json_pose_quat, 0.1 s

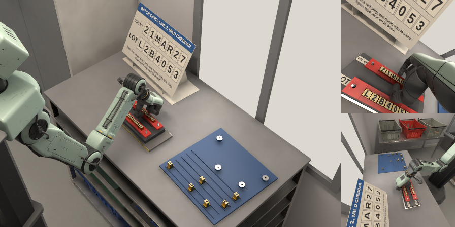R 628 -95 825, -19 15 -97, 87 -43 -24, 16, tips 23 31 130, 24 79 130, 8 54 76, -13 51 67. Camera -517 -743 2249, 62 28 -73, 42 -91 0
{"arm": {"position": [0.628, -0.095, 0.825], "rotation": [0.116, -0.843, -0.523, 0.043], "gripper": 0.016, "thumb": [0.023, 0.031, 0.130], "index": [0.024, 0.079, 0.130], "middle": [0.008, 0.054, 0.076], "ring": [-0.013, 0.051, 0.067]}}

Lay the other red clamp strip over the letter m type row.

{"arm": {"gripper": 0.001, "thumb": [0.023, 0.033, 0.129], "index": [0.024, 0.076, 0.129], "middle": [0.008, 0.053, 0.076], "ring": [-0.013, 0.050, 0.068]}}
